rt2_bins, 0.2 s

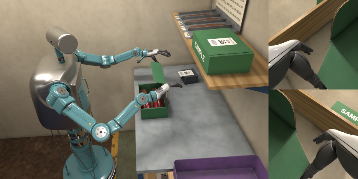R 707 -181 1103, 74 21 -64, 62 19 77, 96, tips 9 -15 121, 21 104 125, 4 106 125. L 730 227 1103, 71 -29 -64, -59 26 -77, 96, tips 10 14 122, 21 -105 124, 4 -106 125. Base. Camera 446 -1170 1901, 2 80 -60, 99 -9 -8

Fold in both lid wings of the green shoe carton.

0 117 136 128 127 131 131 0 129 129 128 128 128 128 128 128 128 116 121 128 129 131 125 0 130 128 128 128 128 128 128 128 128 128 128 128
